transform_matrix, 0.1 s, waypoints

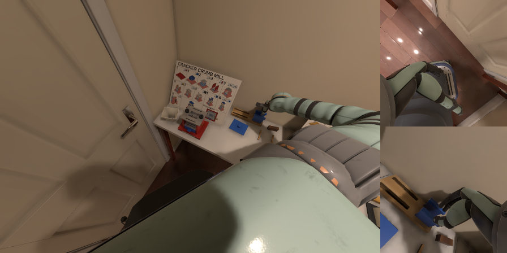R 269 -654 965, 0 1 -100, 54 -84 0, 22, tips 13 22 104, 18 57 105, 4 57 105. L 160 204 618, 53 -68 -51, 27 -43 86, 81, tips 13 10 103, 18 -89 104, 3 -90 105. Base. Head -29 57. Camera 51 -35 1562, 47 -26 -84, -48 -88 0
right matrix: 0.843 0.538 0.001 0.269 0.538 -0.843 0.006 -0.654 0.004 -0.005 -1.000 0.965; gripper: 0.022; thumb: 0.013 0.022 0.104; index: 0.018 0.057 0.105; middle: 0.004 0.057 0.105
left matrix: 0.803 0.267 0.533 0.160 0.594 -0.434 -0.677 0.204 0.050 0.860 -0.507 0.618; gripper: 0.081; thumb: 0.013 0.010 0.103; index: 0.018 -0.089 0.104; middle: 0.003 -0.090 0.105
base: 0.000 0.000 0.000
head: -0.499 0.999

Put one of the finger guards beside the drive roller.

right matrix: 0.839 0.544 -0.003 0.269 0.544 -0.839 0.012 -0.654 0.004 -0.011 -1.000 0.966
left matrix: 0.803 0.272 0.531 0.161 0.595 -0.434 -0.677 0.205 0.046 0.859 -0.510 0.618
base: 0.001 0.001 0.001
head: -0.497 0.994
